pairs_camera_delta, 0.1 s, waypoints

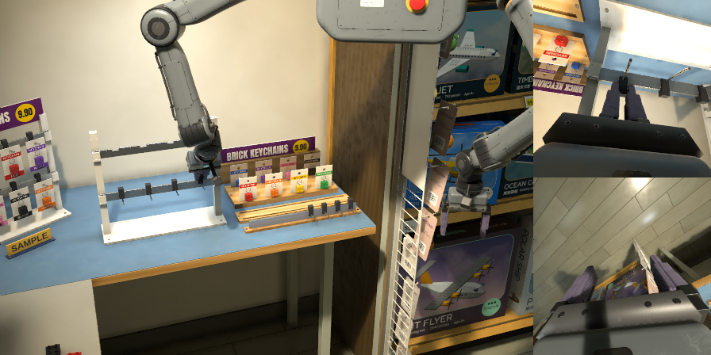R 537 146 1726, 1 90 43, -99 -6 16, 94. L -202 -10 1931, -19 43 88, -95 15 -28, 15. Base. Camera 992, -1 -90 -44

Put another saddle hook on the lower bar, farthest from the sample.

R: position x=+0 y=-1 z=+0 rotation rx=+0.6 ry=+0.0 rz=+0.0 | L: position x=-2 y=+3 z=+5 rotation rx=-4.8 ry=+0.8 rz=-1.3 grip=-15 | base forward=+0 left=+0 turn_left=+0.0
